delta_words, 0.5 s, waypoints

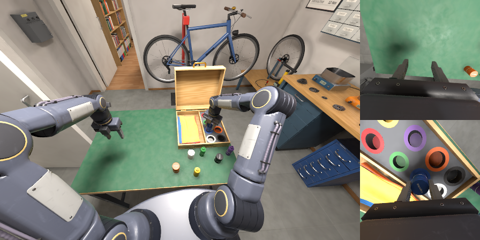R 209 656 528, 0 100 1, 75 1 -66, 41. L -336 524 355, -1 100 0, 100 1 6, 58. Base. Head -12 48. Camera 1597, 0 74 67, 100 0 0

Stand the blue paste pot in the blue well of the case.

R down 21 tipaway 0 close 3 L left 1 tipright 1 B500500500 E501500
